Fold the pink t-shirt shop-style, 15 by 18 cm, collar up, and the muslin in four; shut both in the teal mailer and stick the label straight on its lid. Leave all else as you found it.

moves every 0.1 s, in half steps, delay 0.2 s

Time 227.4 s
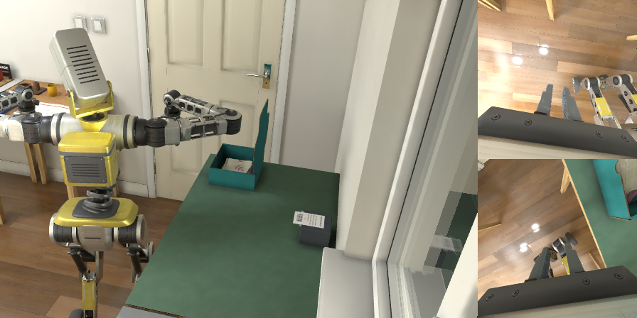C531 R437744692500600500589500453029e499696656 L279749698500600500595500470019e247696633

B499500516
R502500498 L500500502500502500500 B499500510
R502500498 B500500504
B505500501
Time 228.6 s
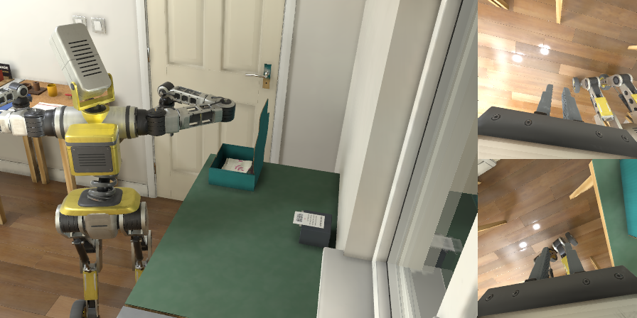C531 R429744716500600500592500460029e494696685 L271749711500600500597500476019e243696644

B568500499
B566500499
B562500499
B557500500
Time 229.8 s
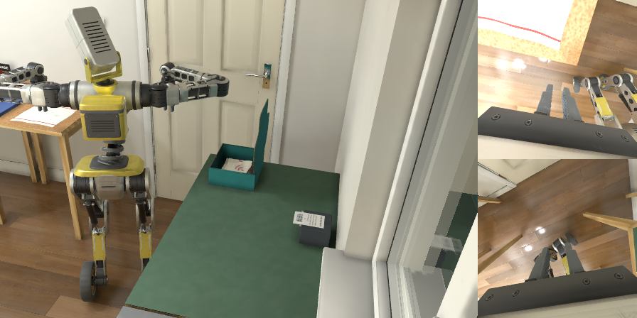C531 R422744780500600500592500460029e487696748 L264749775500600500597500476019e236696708

B503500481
B504500476
L500500502 B504500470
B505500464
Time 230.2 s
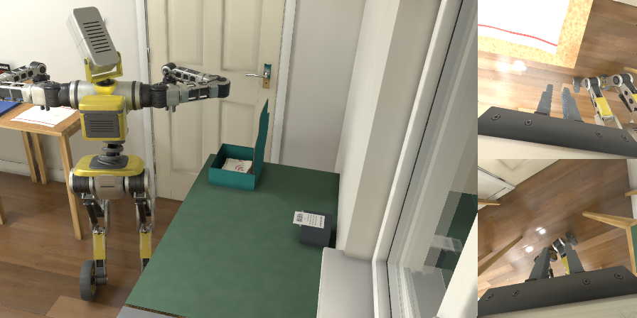C531 R425744778500600500590500457029e489696745 L267749779500600500596500473019e237696713

R502500500 L502500502 B506499459
B506499454
B506500449
B507500444
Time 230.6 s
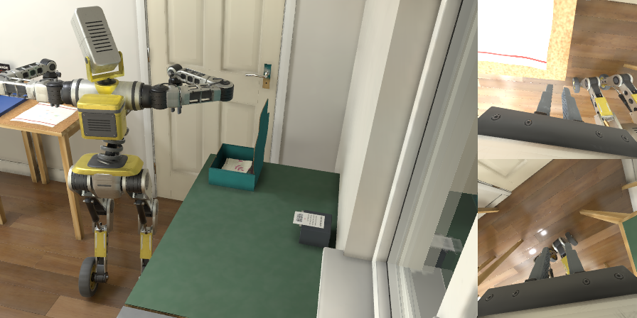C531 R433744774500600500585500448029e493696734 L276749791500600500593500463019e239696729

B508500440
B509499436
B509499432
R500500498 B509499428
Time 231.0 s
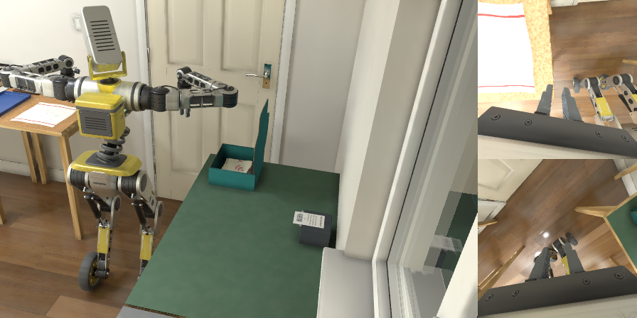C531 R445744765500600500576500435029e498696715 L293749808500600500586500448019e247696752

B509500424
B510500422
L502500500 B511499420
B511499418
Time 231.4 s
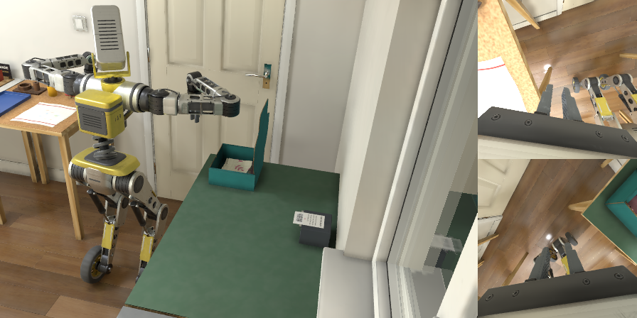C531 R459744750500600500560500420029e499696691 L319749825500600500573500431019e262696781

R502500500500502500500 B511499416
B511499414
B511499414
B511499414
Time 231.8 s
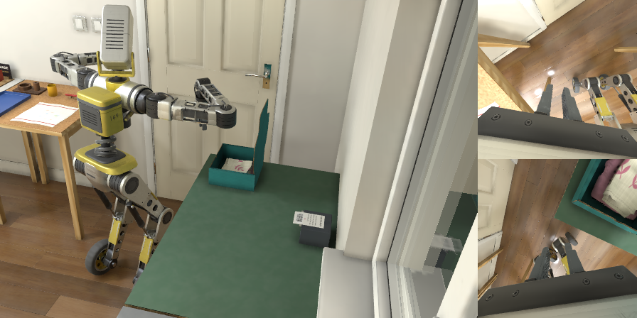C531 R470744731500600500538500408029e494696663 L352749837500600500554500416019e286696809

B511499414
B511499413
B511499414
B511499416
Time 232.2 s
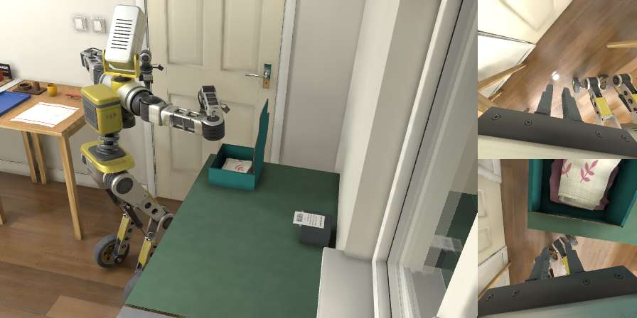C531 R476744708500600500513500401029e482696636 L390749841500600500530500405019e318696831

B511500418
B510500420
B510499422
B510499425
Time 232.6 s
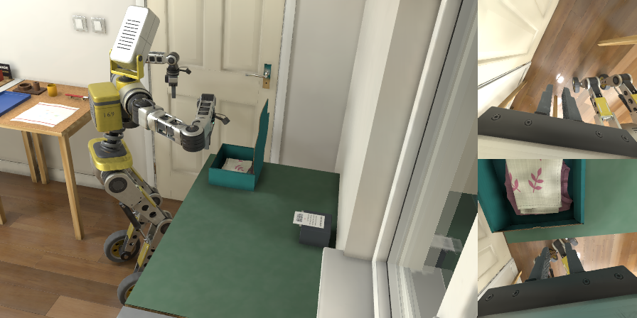C531 R476744685500600500487500401029e464696614 L426749836500600500505500400019e354696843

B509499428
L500500502 B508499432
B508500435
B508500439
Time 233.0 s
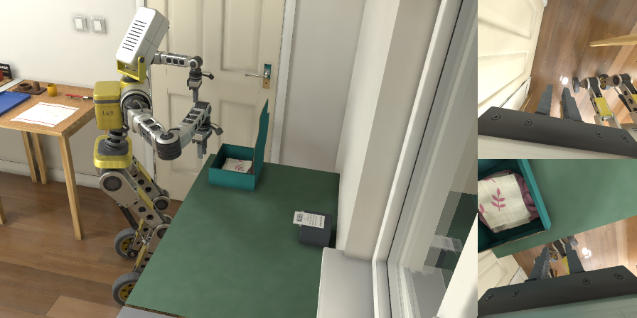C531 R471744665500600500465500406029e443696599 L456749823500600500482500402019e388696847

B508500444
L498500500 B507499449
B506500454
R500500502 B505500459
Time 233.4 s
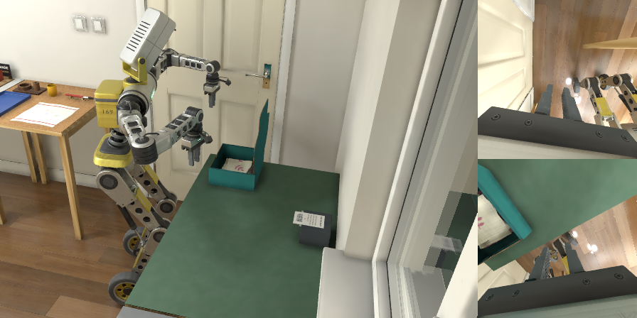C531 R463744650500600500448500414029e424696590 L478749808500600500465500406019e416696844

B504500464
B504500470
B503500476
L500500502 B503500482
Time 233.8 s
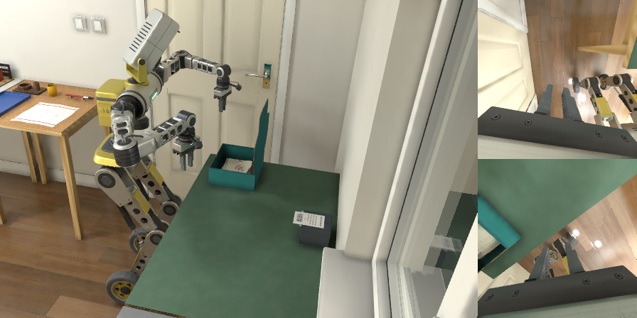C531 R457744641500600500438500422029e410696586 L491749795500600500453500412019e434696839

R500500500500498500500 B502500487
R502500500 L498500502 B501500493
hold
hold
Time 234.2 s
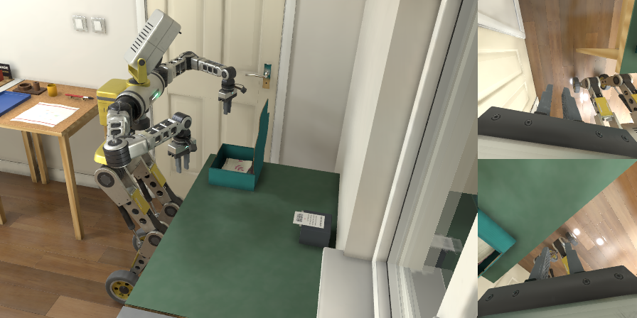C531 R454744637500600500434500425029e404696585 L497749789500600500448500415019e442696836

hold
hold
hold
R499500504502500502500
R495502509506500503500
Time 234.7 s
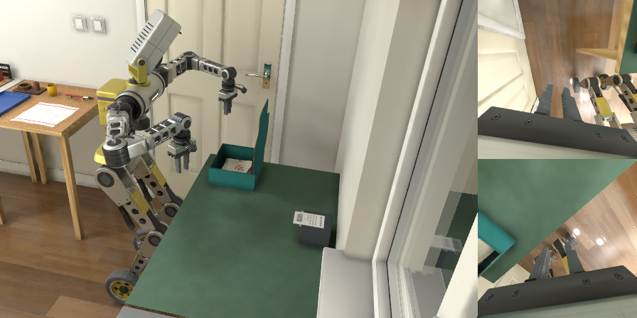C531 R453744637500600500434500425029e403696585 L497749789500600500448500415019e442696836

R494502515509502505500
R491502523513502506500
R488500532517502508500
R485500536521504509500
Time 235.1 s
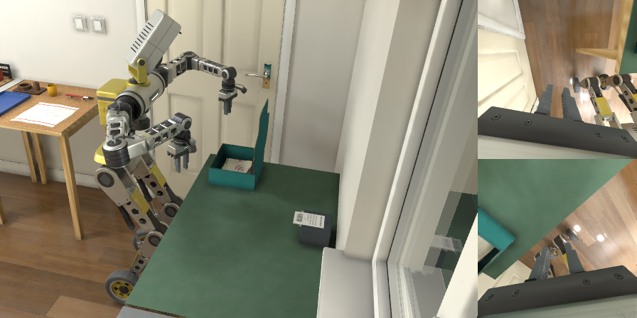C531 R452744639498600505433502426029e403696585 L497749789500600500448500415019e442696836

R483496543526504513500
R480492549530506514500
R481488555534508516500
R480482559537510517500e496500499
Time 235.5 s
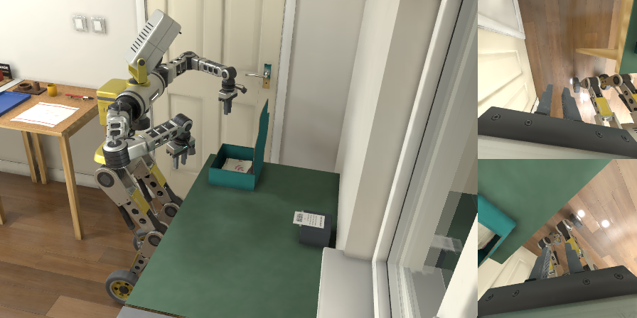C531 R449744647490597522431509428029e404697585 L497749789500600500448500415019e442696836

R482474563541512521500e496498499
R484464565543514523500
R489456566546518524500
R496446565548522526500
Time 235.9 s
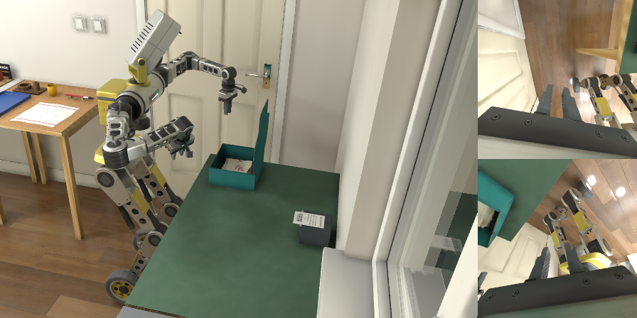C531 R445739661480585549424518438029e403697585 L497749789500600500448500415019e442696836

R504436562550524528500
R516426556551528532500e498500498
R529418549551532534500
R546412540553538535500
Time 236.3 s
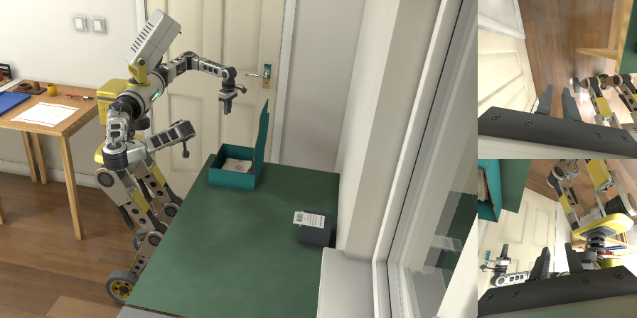C531 R445727674477557579411520459029e402699585 L497749789500600500448500415019e442696836

R562408530554542539500
R583408515552548544500e500502500
R603410501553552548500e502498500
R623416484551558554500e504498499
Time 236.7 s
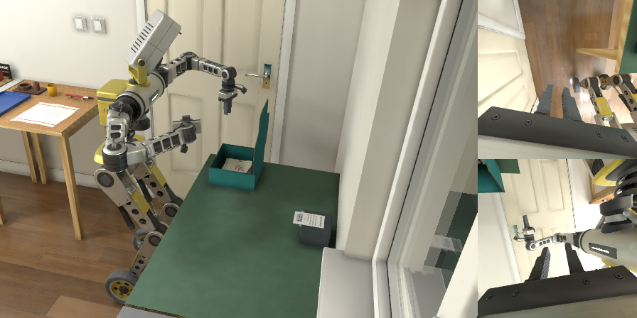C531 R456708682493518598400503492029e402700585 L497749789500600500448500415019e442697836

R637428466550560560500e510498501
R646446446549562564500e514498502
R646468432545562569500e514498502
R635492424544558571500e519494504
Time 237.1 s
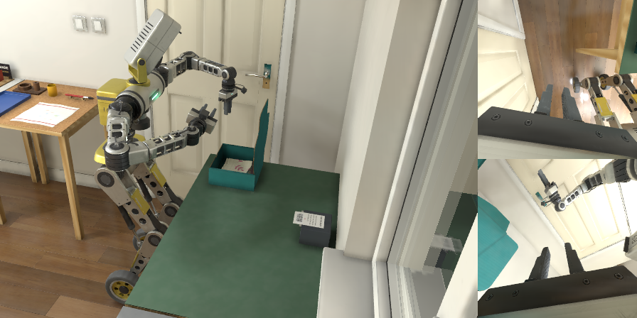C531 R483691677535487593413459527029e404699585 L497749789500600500448500415019e442696836

R621514420542556573500
R604534418540554575500
R584550420538550576500
R563566427536548576500e521490505
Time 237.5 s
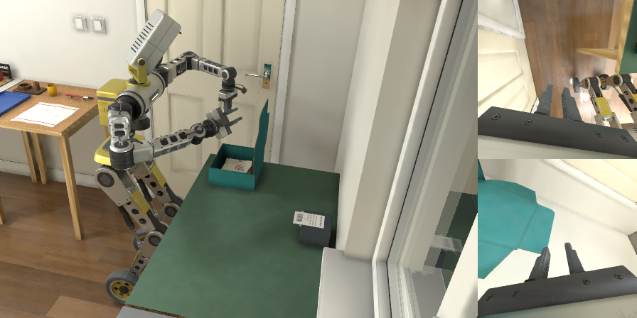C531 R511691660576492565462414534029e408698586 L497749789500600500448500415019e442696836

R542576436534544576500e521496505
R519580445532540576500e521496505
R498578454528538575500
R481572464524534572500
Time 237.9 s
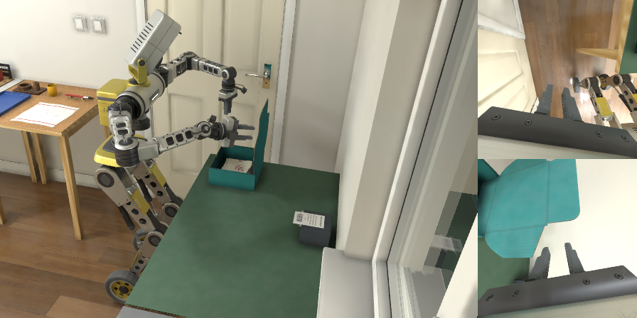C531 R523706645589526538524403511029e412696587 L497749789500600500448500415019e442697836

R470560468519532568500
R460546473517530564500
R454532474512526559500
R450520476507524554500
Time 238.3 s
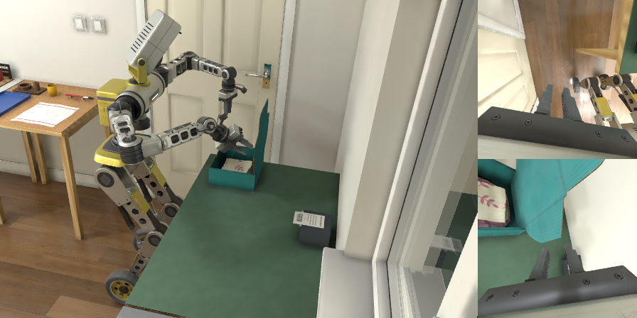C531 R518720638573564525568429484029e416694588 L497749789500600500448500415019e442696836

R448506477504522548500
R448496477504520544500
R450490476501518540500
R453484478499516536500
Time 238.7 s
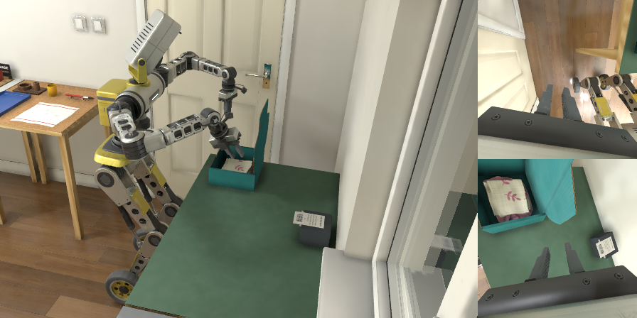C531 R508723633548586519585460466029e419691589 L497749789500600500448500415019e442696836

R453478478498514533500e509490505
R455476480498512529500e509492505
R459476481497510527500e509492505
R464476485497510523500
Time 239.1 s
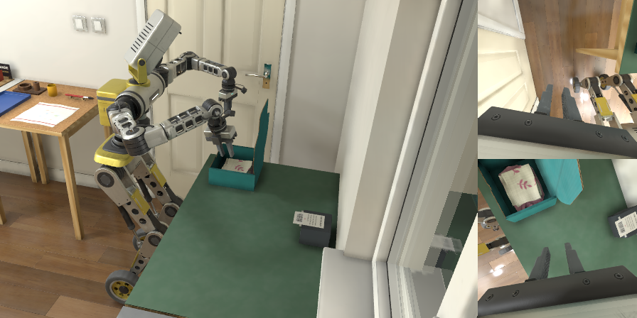C531 R497719628526595515588483456029e420687590 L497749789500600500448500415019e442696836

R466478486497508521500
R468480488498506516500
R475482491498504514500
R479484491498504512500
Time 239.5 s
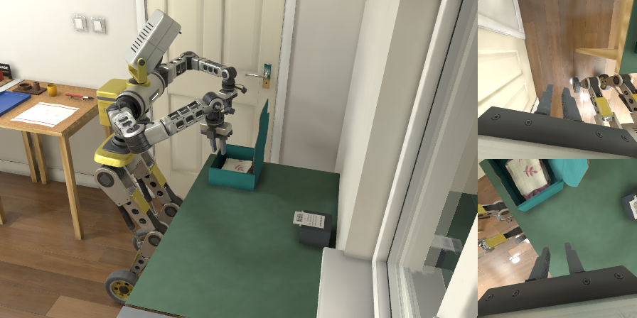C531 R489714625511599511587496451029e421685591 L497749789500600500448500415019e442696836

R483488494499504510500
R489492495499502506500
R494496499
R498498500
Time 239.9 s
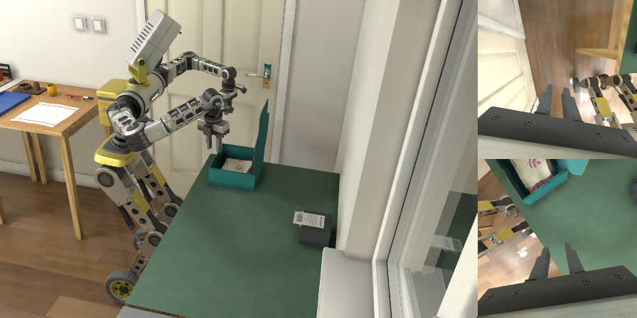C531 R485711623503599511585503448029e422684591 L497749789500600500448500415019e442696836

hold
R500500500
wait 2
R502500502 L506494497498504500500
R506498503 L511490494496508499500
R511496507502498500500 L519484489492512497500
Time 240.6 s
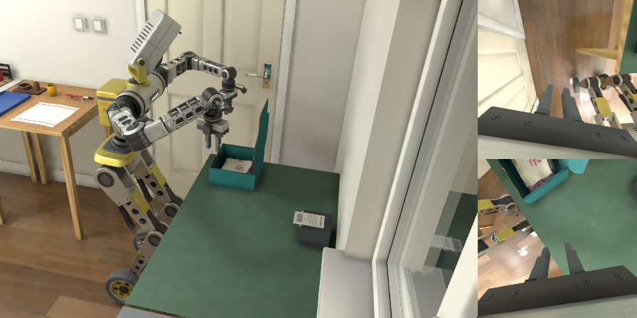C531 R484710623503599510586503448029e422683592 L497749789500600500448500415019e442696836

R515494510502496500500 L524478487490516497503
R520494512502494500500 L528472482488520498500
R522494513502494500500 L531470478486524498500
R522494515502496498500 L535470475485524496500
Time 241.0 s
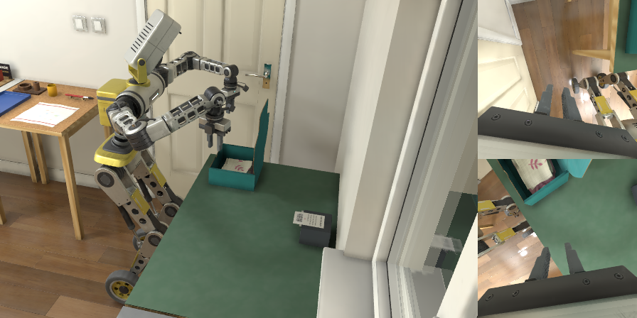C531 R487710624503599511586503450029e424683593 L501746787501600494440496420022e444696835

R522496515502496498500 L535470473485524496500
R524496515502494498500 L535472473485524496500
R524496515502494500500 L535472471484524498500
R524496515502494500500 L534472469484524498500
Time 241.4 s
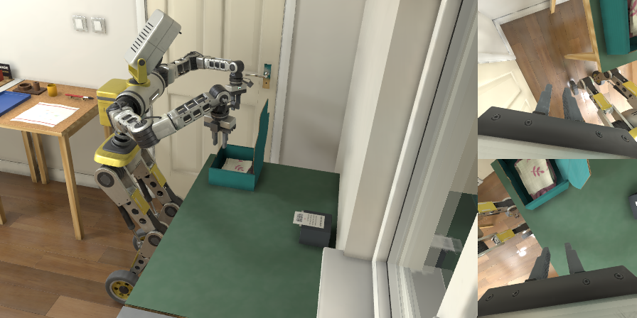C531 R491708627503599512588503453029e428682595 L508739782501599484427490432022e449696832

R526498515502494498500 L532474470485524496503
R526498515502494498500 L532476470485524496500
R526498515502496498500 L534476467485524496500
R526498515502496498500 L534476467485524496500
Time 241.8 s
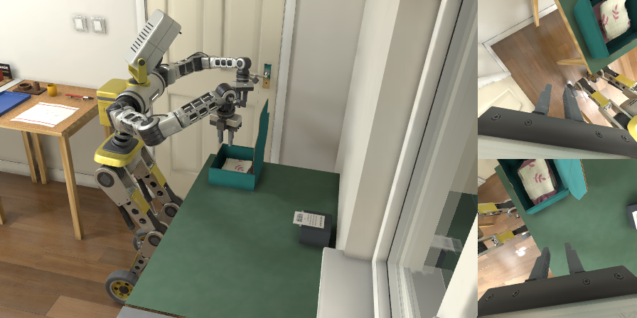C531 R497708631503599514590503457029e433681599 L515734775499596472416484448025e456695828

R528498514502494500500 L534478465485524496500
R528498516502494500500 L534478465483524496500
R528500516502496498500 L534480465486524498500
R528500516502496498500 L532480466486524498500
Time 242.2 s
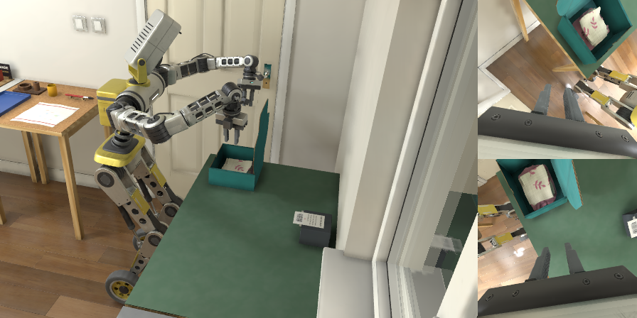C531 R502707634503599515592503461029e438681603 L522728768496592462408482466025e463695822

R528500514502494498500 L533480463485524496500
R530500516502494498500 L535482463483522494500
R534500516502494498500 L539482461483520490503
R536502515502492498500 L545482458483518490500
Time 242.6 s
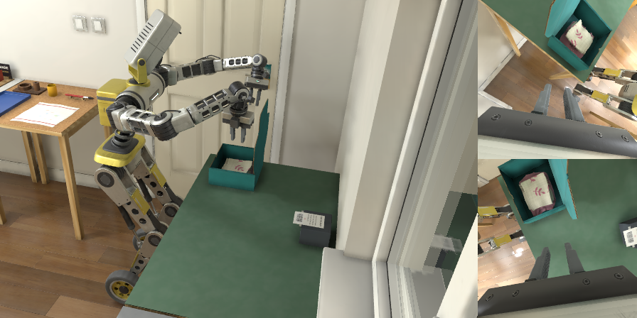C531 R509707637504598517593503465029e443680608 L530724761489588453403481486025e471695813

R539502517502492498500 L549482455483518490500
R541504517502494498500 L548482451480518488500e534484435
R541506517502494498500 L544482450480518488500e533480429
R536506515502492498500 L536484451480518488500
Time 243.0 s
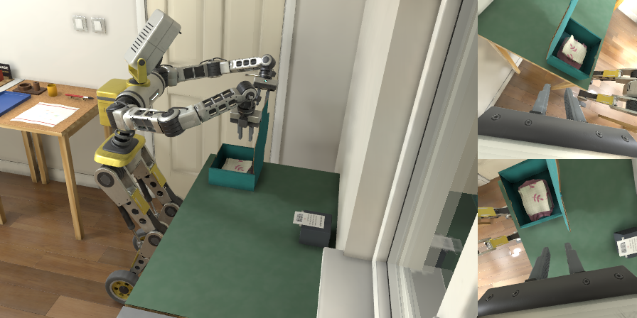C531 R516707641504598519595502470029e449679615 L539720751487582443401486503028e479694802

R530508516502492498500 L528488450482518488503
R518512516500494498500 L514496456485514492500
R510516515500496498500 L501502462489510493500
R505524509 L496514472
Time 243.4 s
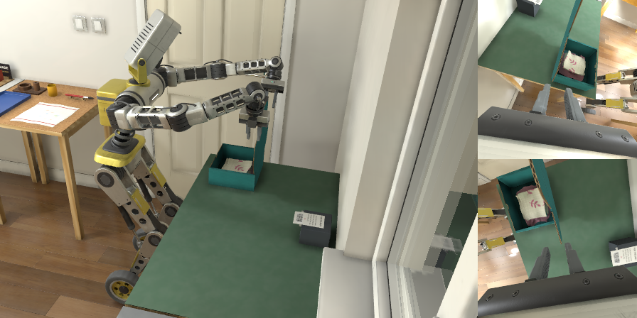C531 R524709644504598520597501475029e454679624 L547717741485574434402496518031e485691786

R503528506 L495520480498502498500
R500518502 L498514488
hold
hold
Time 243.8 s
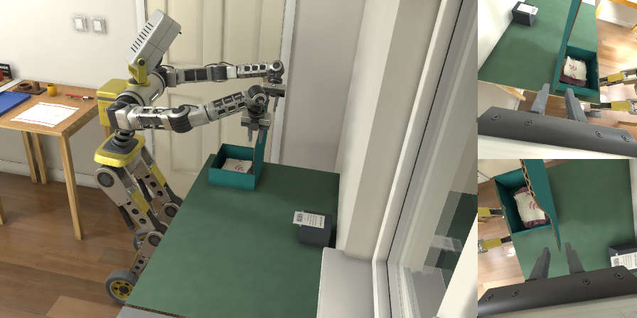C531 R526714647505598520597500477029e455681624 L546719734484571431403500523031e485694784

hold
R500504502 L500504498502500500497
R500508502500500500496 L499506494
R502512502 L497510490
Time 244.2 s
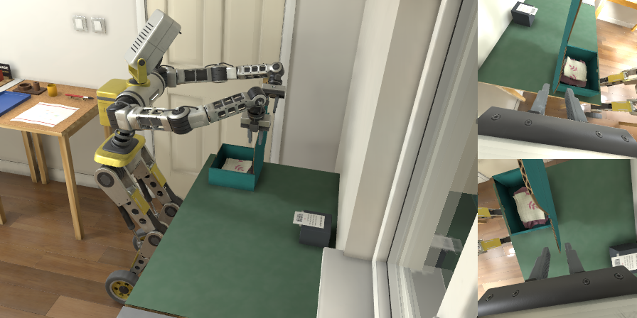C531 R526714647505598520597500477029e455682624 L546720733484570431403500523031e486694784

R503516504500500500494 L496512486500500500494
R501520506 L496516486
R501522504500500500496 L496520484500500500496
R503522504 L496520482
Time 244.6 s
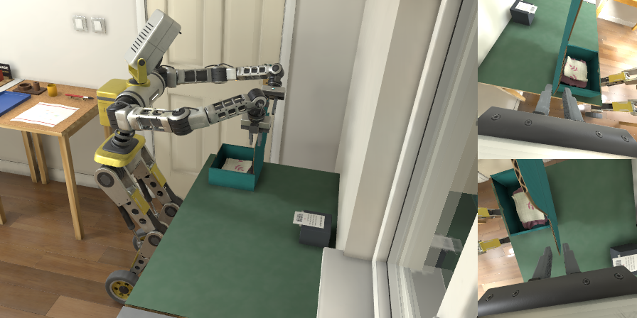C531 R526717647505598520597500477022e455683624 L546721731484571432403500523022e485695785

R503522506 L496518482500500500497
R501520506 L496516484
R500518502500500500496 L496514486
R502512502 L496510488
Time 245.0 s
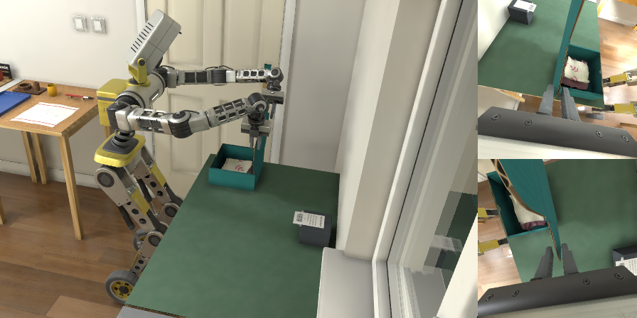C531 R526721648505598520597500477018e455686623 L545725728484571432403500523015e485698785

R502508502e500494500 L497508492
R500504502e498496498
L500502500
hold
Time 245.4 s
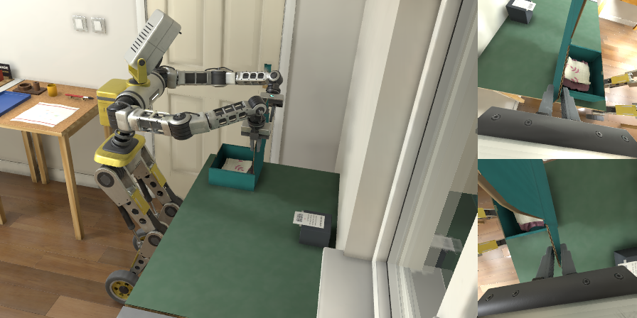C531 R527724649504598520597500477014e455687623 L544728725484571432403500523015e485700785

hold
R500500500500498500497 L500498498500500500497
L500498498498498502500
R500500500500500500497 L500500500498498502497
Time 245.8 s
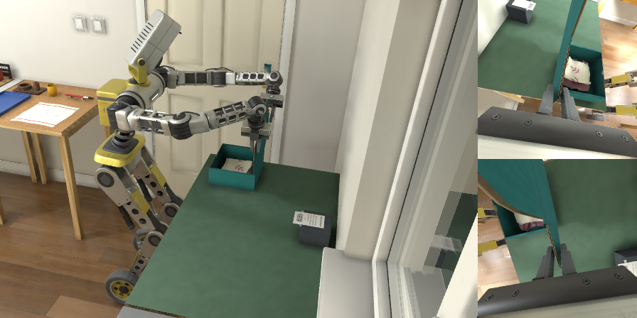C531 R526725649504598520597500477014e455687623 L544728725484571432403500523015e485700785

L500502502500500500500
R500500500500500500497 L500500500500500500497
L500500498500500500500
R500500498500500500497 L500500498500500500497
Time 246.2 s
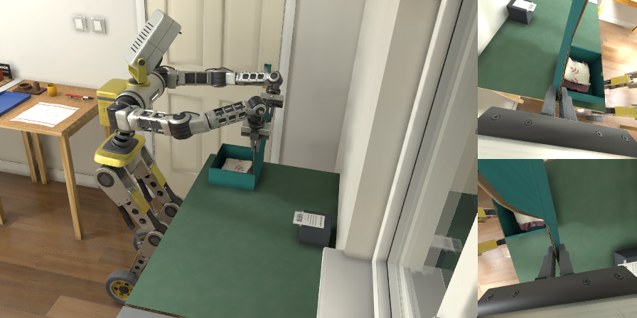C531 R526725649504598520597500477008e455687623 L544728725484571431403500522008e485700785

hold
R500500500 L498500500
R500500500500500500507 L498500500500500500507
hold
